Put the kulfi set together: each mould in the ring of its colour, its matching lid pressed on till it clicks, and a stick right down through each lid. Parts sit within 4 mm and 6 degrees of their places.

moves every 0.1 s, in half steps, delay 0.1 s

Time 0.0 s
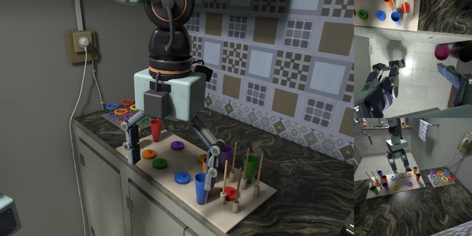C524 R501574352500600500588499453138e417476357

hold
B504501500
B513503500
B527505500
B539507500
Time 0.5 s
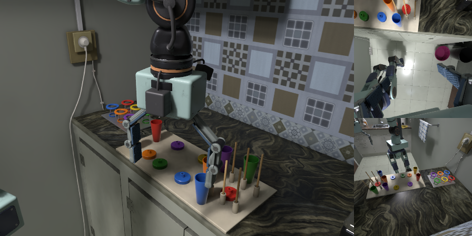C524 R502574355501600500588500453138e418476359

B549509500
B556511500
B560511500
B560511501
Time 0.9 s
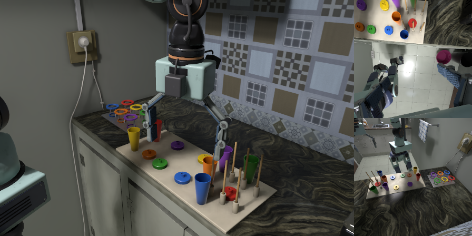C524 R508574377501600500588500453138e424476379

B557511501
B552510500
B544508500
B533506500
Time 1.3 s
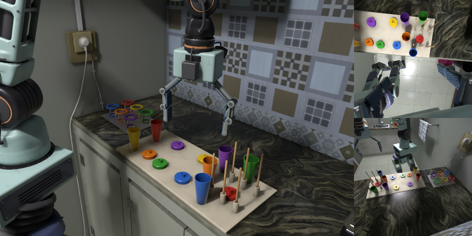C524 R516574402500600500588499453138e431476404

B521504500
B509502500
hold
hold
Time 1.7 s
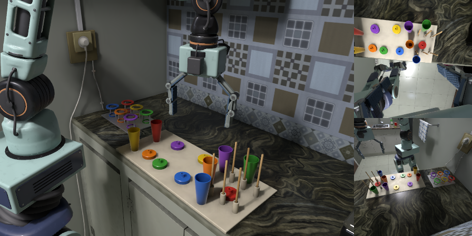C524 R518574410500600499589499453138e434476414

hold
hold
hold
hold
R505506507
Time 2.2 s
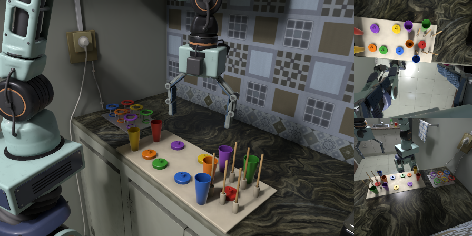C524 R518574409500600500589499453138e434476414

R510516516500500500460
R518532531500500500460
R526544543500500500460
R533560554500500500460
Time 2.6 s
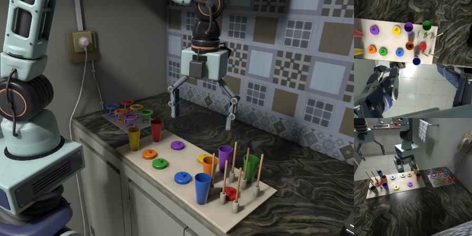C524 R520577412500600500588500453132e437477414

R534570556500498500460
R532576551500498500460
R526574543500500500468
R518566531
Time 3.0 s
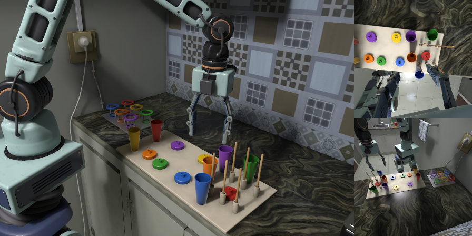C524 R527592424499600499589500454077e450482418

R511554518501500498500
R505538507
R500524503
hold
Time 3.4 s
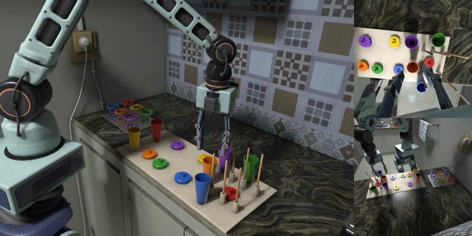C524 R530604429499600500589500454060e457487420

R500502500
hold
hold
hold
R500510500
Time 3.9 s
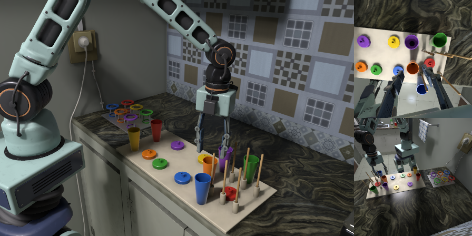C524 R530606429500600500589500454060e458487420

R497522500
R497538500
R498544499
R500536500
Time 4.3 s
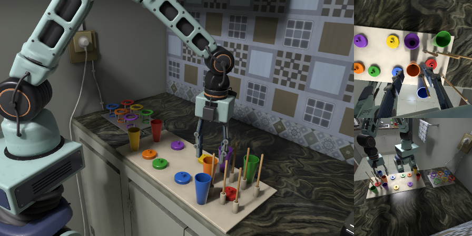C524 R530612429500600500589500454060e460489420

R500522500
R500510500
hold
hold
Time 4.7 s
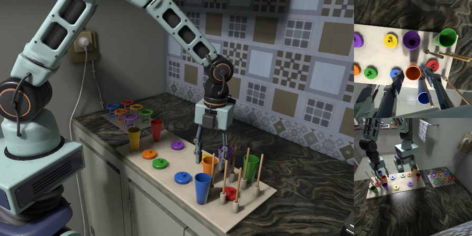C524 R530616429500600500589500454060e462491420

R500500500500500500480
hold
hold
hold
hold
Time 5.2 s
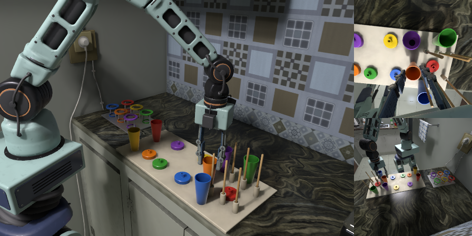C524 R530616429500600500589500454044e462491420

hold
R500500500500500500497
hold
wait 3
R499486502
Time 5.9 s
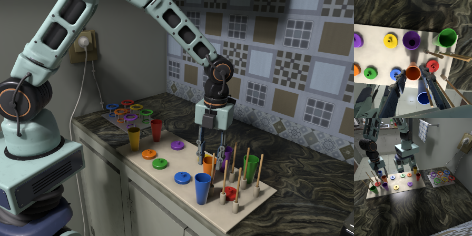C524 R530616429500600500589500454043e462491420

R496472505
R486452517
R474438533
R459436551
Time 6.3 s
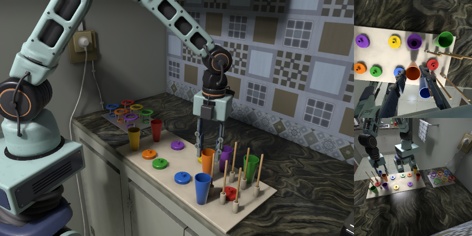C524 R528608431500600500589500454043e459488420

R446444567
R439454577
R437466580
R435476582
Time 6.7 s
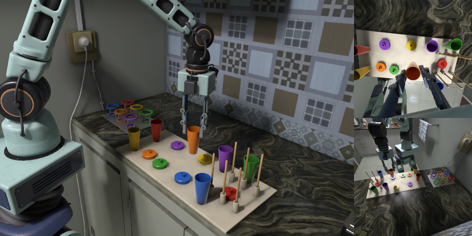C524 R516597447500600500589500454043e446481424

R434480583
R431484586
R433488585
R433490585
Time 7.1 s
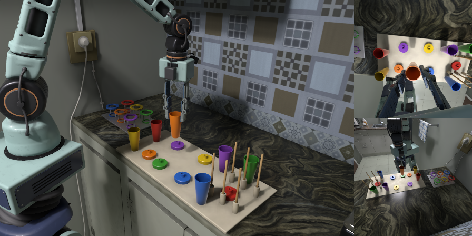C524 R501592465500600500589500454043e437477428

R433494585
R431496586
R433498585
R433500585
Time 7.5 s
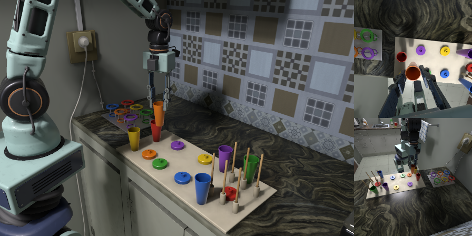C524 R487591484500600500589500454043e432477432

R433502585
R433504585500500500500
R431506586
R433508585e508514536
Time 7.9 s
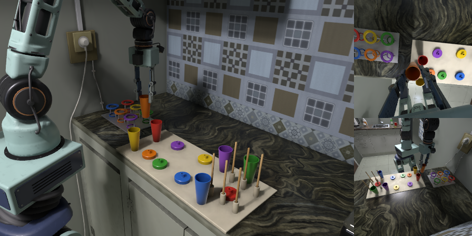C524 R472592503500600499589499454043e431478439

R433508585
R434510583
R431512586
R434516583
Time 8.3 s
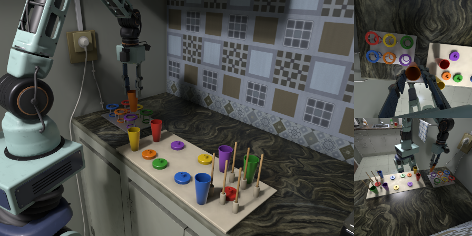C524 R457594522500600499589499454043e432481448

R438518579
R447518568
R459518554
R474516533
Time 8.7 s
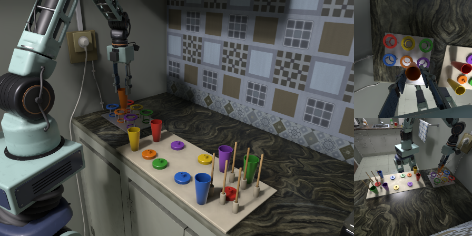C524 R444598539500600499589499454043e431487461

R486514517
hold
R499502502
hold
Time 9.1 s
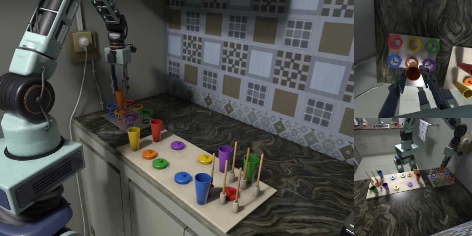C524 R442600542500600500589500454043e431490465

hold
R499510504
R496524507
R495544506
R497558503
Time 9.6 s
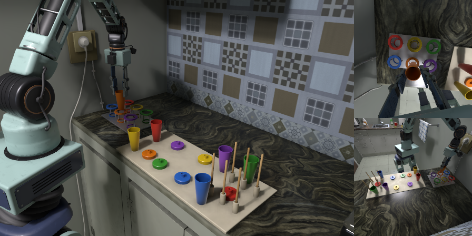C524 R441603543500600500589500454043e431491467

R500558500
R500548500
R498532499
R498520499
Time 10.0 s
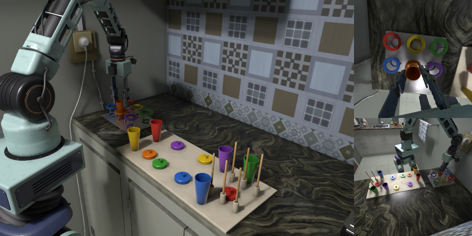C524 R441614544500600500589500454043e433495471

R500508500
hold
hold
R500500500
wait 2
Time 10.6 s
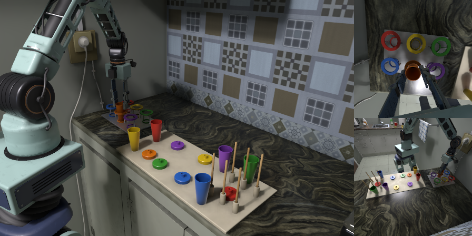C524 R441617543500600500589500454043e433496472

hold
R500500500500500500513
hold
hold
hold
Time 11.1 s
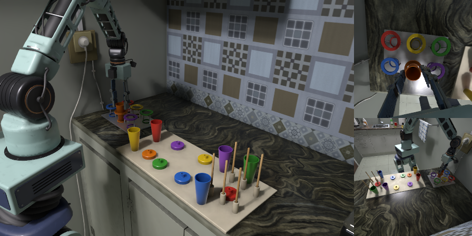C524 R441617543500600500589500454055e433496472

R502498501
R500490500
R500474500
R501450498
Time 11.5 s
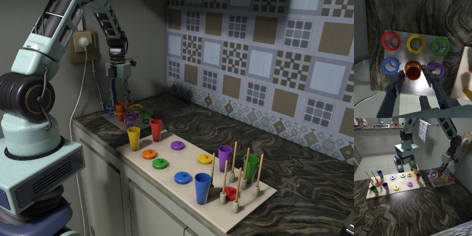C524 R441615543500600500589500454056e433496472

R507432492
R518424479
R535432462
R553454445
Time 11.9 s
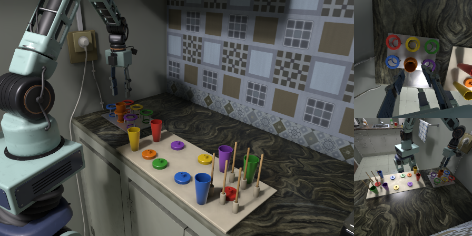C524 R444600540500600500589500454056e431490465

R564474434500500500504
R567488428
R568496427
R568504427
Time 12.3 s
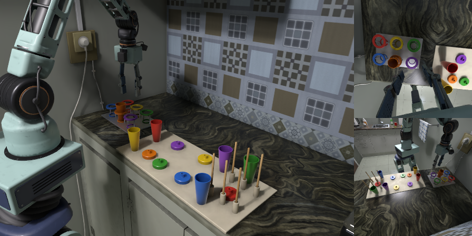C524 R457595526500600501589500454060e432484453

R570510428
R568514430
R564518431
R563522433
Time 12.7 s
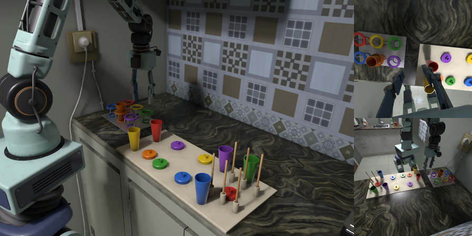C524 R472597509500600501589500454060e434481445

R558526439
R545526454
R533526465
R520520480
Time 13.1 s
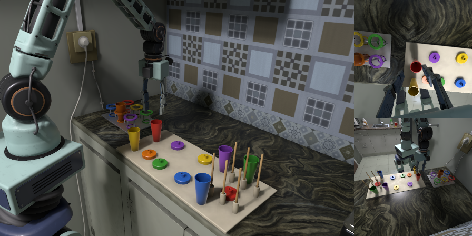C524 R483603497500600500589500454060e438481441

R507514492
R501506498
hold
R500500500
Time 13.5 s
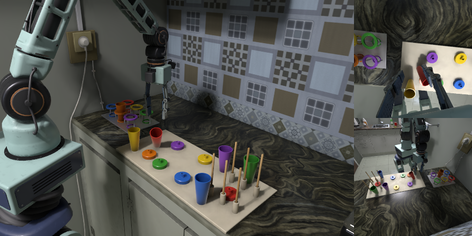C524 R485605495500600500589500454060e440482442

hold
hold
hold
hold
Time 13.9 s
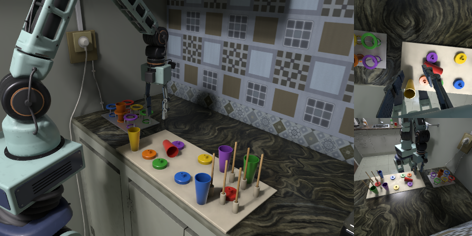C524 R485605495500600500589500454060e440482442

hold
R504500493499504502500
R510502485499508502500
R514504480496516502500
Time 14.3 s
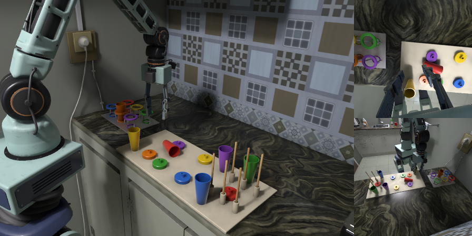C524 R485605494500600500588500452060e440482442

R514504478493524505500
R513504479492530506500
R513502479492534506500
R510502482491534508500
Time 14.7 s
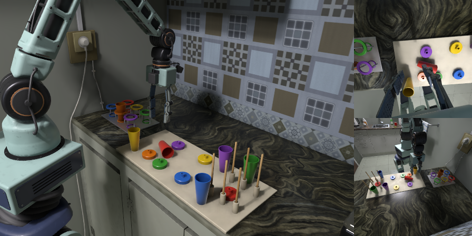C524 R488606490496600495577500436060e442483442

R509502484491534508503
R509504487492536506503
R508502488493536508500e521512503
R508502488494534510500
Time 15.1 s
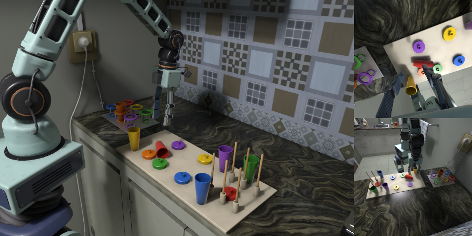C524 R490607486488599491557500418063e446485444

R506502487494534510500
R506502487495536509500
R506502490497534510500
R508502488497534510500
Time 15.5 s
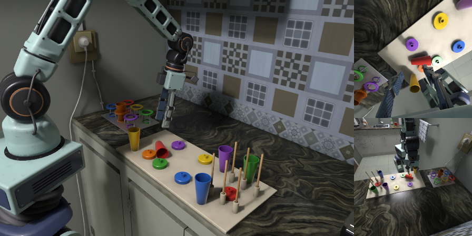C524 R492607484478597492533500406063e450488445

R506504490497536510500
R505502491499536510500
R506502490501534511500
R508502488500534513500
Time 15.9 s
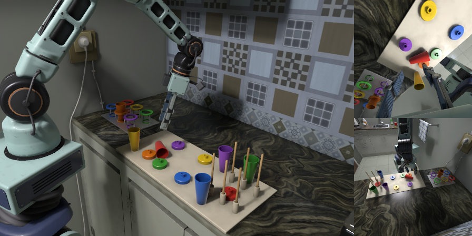C524 R493608481469595498507500400063e454490444

R508502491501534511500
R508502491501534511500
R506504490501536511500
R506504490502536510500
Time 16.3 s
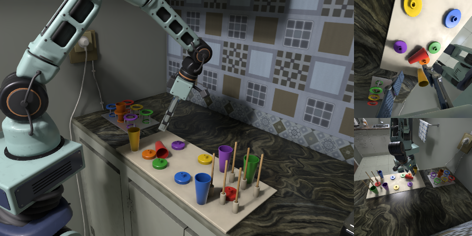C524 R495608479461592508480500402063e458492442

R505502491502534510500
R506502490504534511500
R508504488505534510500
R508504488505536510500
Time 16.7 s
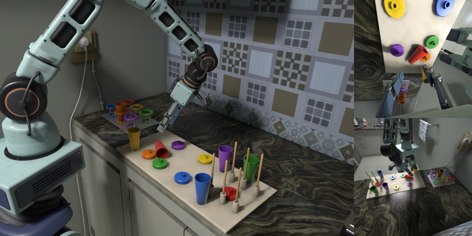C524 R496609477458588521455500411063e461493438

R509502489506536508500
R509504489506534508500
R509504487508534509500
R510506485509536508500
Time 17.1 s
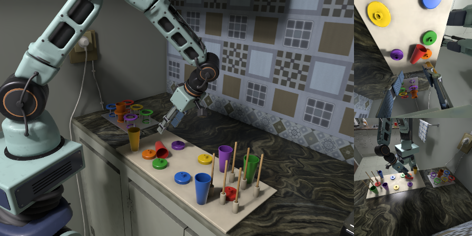C524 R498610474460584536433500426063e462493434

R512506486508536507500
R512508484508534507500
R513510482508532507500
R515516479507528504500
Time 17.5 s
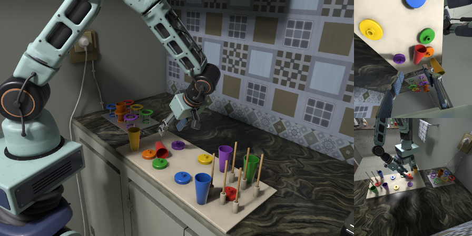C524 R500612471467579551416500446063e463492428

R515522479506520502500
R511522484503510503500
R505520491502504501500
hold
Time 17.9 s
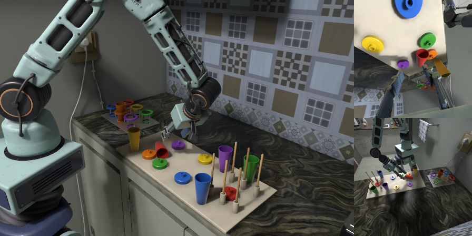C524 R503616467472576558410500457063e466494424

R500504500
hold
R500500500
R498500499
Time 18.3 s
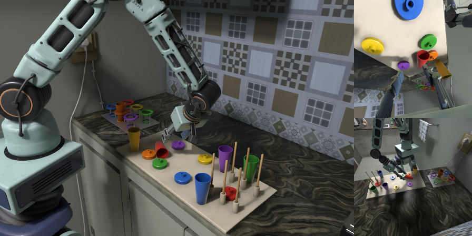C524 R503617466473576558409500458063e467495424

R491500495500504500500
R482500490500508500500
R473498485500516500500
R467498483500522500500
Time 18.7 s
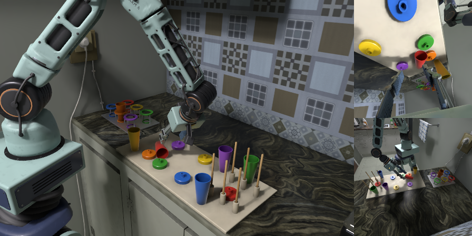C524 R500617465475576560408500462063e466494423

R466500484500524500500
R469504484500522500500
R478510489499512502500
R485512493499504502500
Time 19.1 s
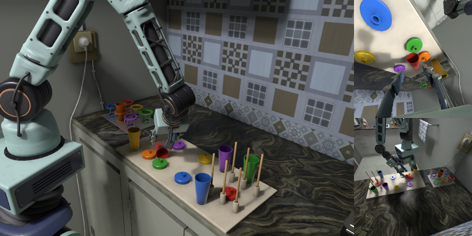C524 R493617462486576563402500478063e459488419

hold
R498504499500500500500
hold
R500500500
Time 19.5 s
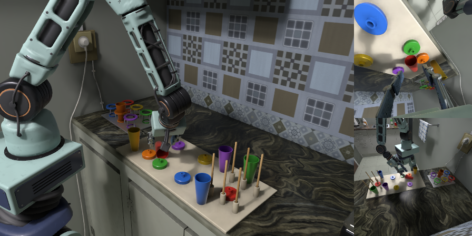C524 R492619461486576563402500479063e459488419

R500500500
R500506500
R502514501
R502526501e519514490
R500534500e526520491
